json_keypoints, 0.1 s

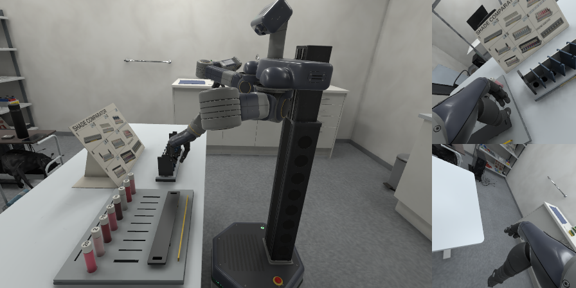R 222 -671 265, 0 0 -100, 77 -64 0, 96, tips 15 -12 123, 21 106 124, 4 106 125, -13 107 122, -28 104 102. L 404 143 142, 5 0 -100, -100 0 -5, 7, tips 15 -36 123, 24 -58 125, 6 -59 125, -10 -40 65, -21 -39 59. Base. Camera 288 955 550, -3 -92 -38, -100 2 4
{"right": {"points": [221.6, -671.4, 385.2, 177.5, -634.0, 265.1, 266.3, -708.6, 265.3], "thumb": [15.0, -12.0, 123.1], "index": [21.1, 105.7, 124.2], "middle": [4.0, 106.3, 125.3], "ring": [-12.5, 106.7, 121.6], "little": [-28.1, 104.4, 102.2]}, "left": {"points": [397.7, 143.3, 261.7, 390.3, 143.0, 141.1, 417.7, 143.1, 142.6], "thumb": [15.3, -35.8, 123.5], "index": [23.6, -57.8, 124.9], "middle": [6.2, -58.6, 124.8], "ring": [-9.8, -40.3, 65.4], "little": [-21.2, -38.9, 59.4]}, "base": [0.0, 0.0, 0.000]}

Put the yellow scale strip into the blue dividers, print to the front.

{"right": {"points": [221.8, -671.4, 385.3, 177.7, -634.1, 265.2, 266.4, -708.7, 265.4], "thumb": [14.9, -12.0, 123.1]}, "left": {"points": [387.7, 195.6, 246.7, 381.7, 195.5, 126.2, 407.9, 195.6, 127.7], "thumb": [15.4, -35.3, 124.3], "index": [23.6, -58.0, 125.3], "middle": [6.3, -58.9, 125.1], "ring": [-10.3, -40.3, 65.8], "little": [-21.3, -39.4, 59.7]}, "base": [-0.2, 0.1, 0.000]}
